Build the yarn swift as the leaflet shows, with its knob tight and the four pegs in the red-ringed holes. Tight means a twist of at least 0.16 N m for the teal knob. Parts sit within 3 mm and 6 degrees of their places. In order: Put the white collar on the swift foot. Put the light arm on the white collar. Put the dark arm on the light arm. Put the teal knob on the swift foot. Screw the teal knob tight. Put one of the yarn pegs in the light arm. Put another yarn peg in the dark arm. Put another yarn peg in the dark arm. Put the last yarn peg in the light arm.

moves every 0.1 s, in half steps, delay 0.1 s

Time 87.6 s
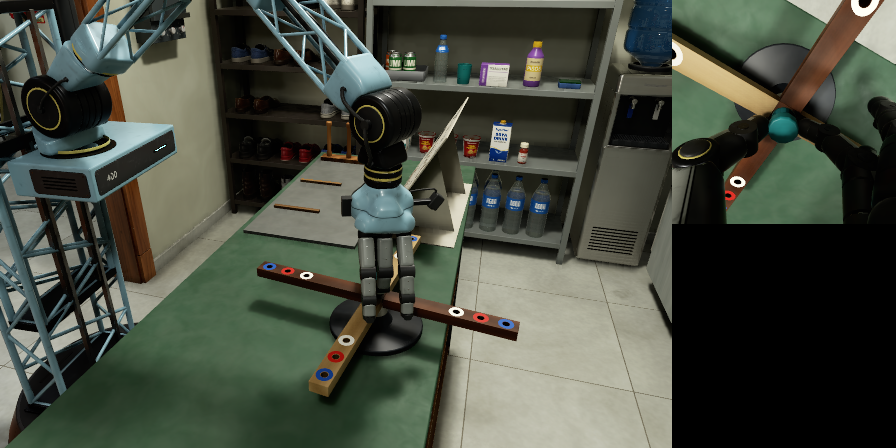C527 R517616430500600500481500402028t500472676i530595676m500523678r470599675e442486494

R496502500500596502500
R496502500500596502500
R496502500500596502500
R498502502500596502500
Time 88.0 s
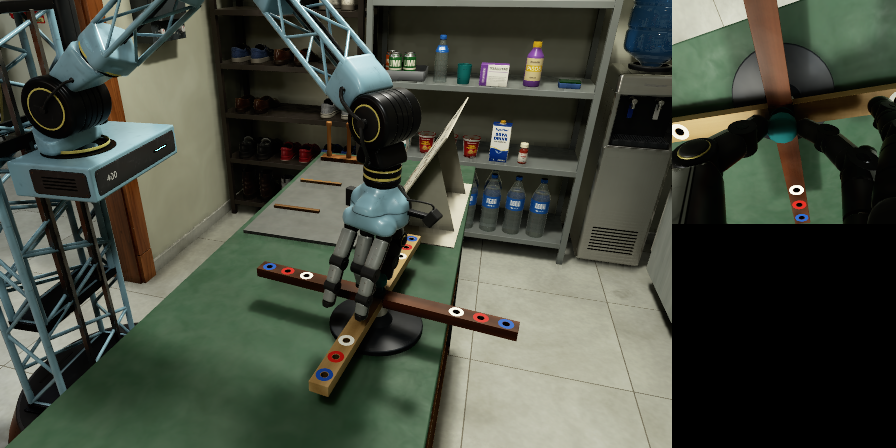C527 R517616430500600500427500432028t500472676i530595676m500523678r470599675e447488502

R498502502500594502500
R498502502498592502500
R498502502498578500500
R498502500500542500500
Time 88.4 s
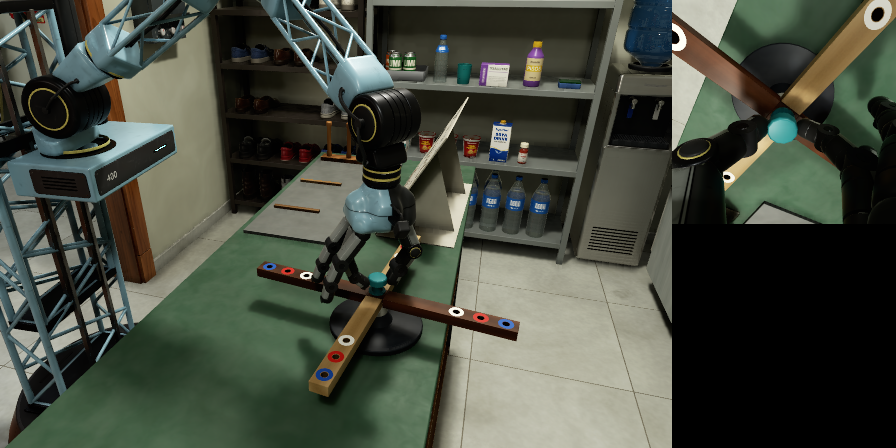C527 R517616430500600500400500494028t500472676i530595676m500523678r470599675e451491508

hold
R500500500500500502500
hold
Rt500509498m500488496r500498500
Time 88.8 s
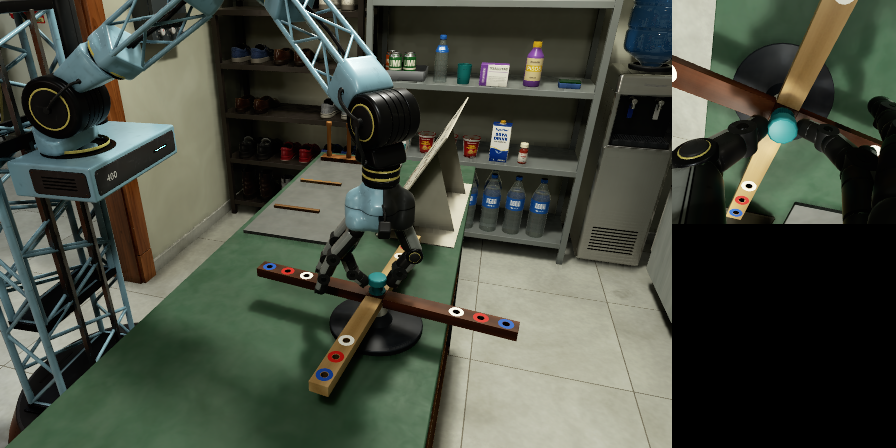C527 R517616430500600500400500506028t500472676i530595676m500523678r470599675e451492509

R498500500500496500500t500505499m500493498r500499500
R498502500500490500500t500501500m500499500r500501500
R498502500500482500500t500499500m500501500
R500502500500472500500
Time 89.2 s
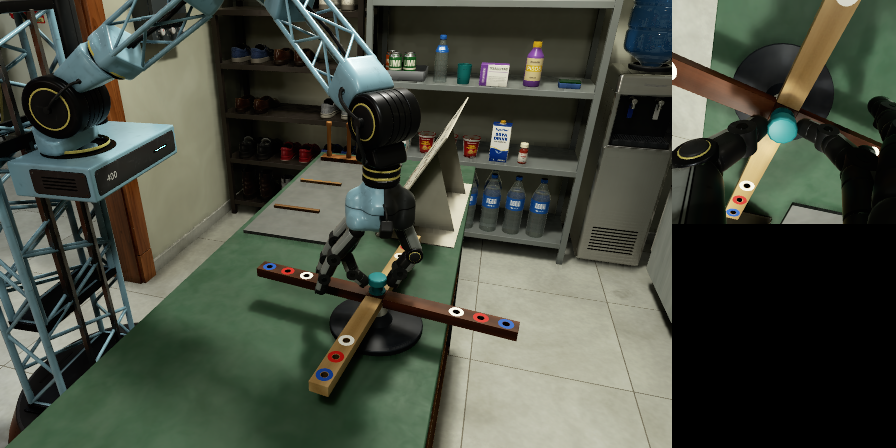C527 R516616430500600500400500501029t500471676i530595676m500524678r470599675e451492508

R500502502500456500500t500499500m500501500
R500500500500432500500m500501500
R500498498502414500500t500496500m500504500
R500498498502406498500m500504500
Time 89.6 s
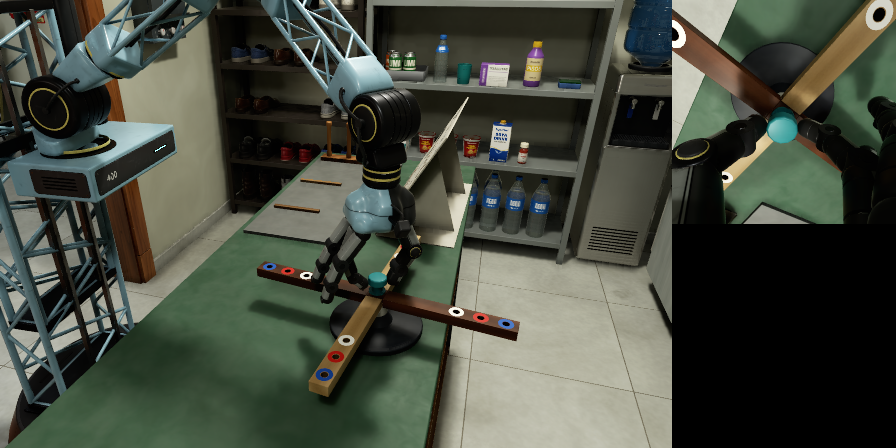C527 R516616430499600500412499453034t500469676i530595676m500526678r470599675e448489503

R500500500500406498500
R500500500500404498500t500500499i500512494m500502500r500511494
R502498500500404500500i500520489r500518488
R500498498502404500500i500520488m500501500r500516489
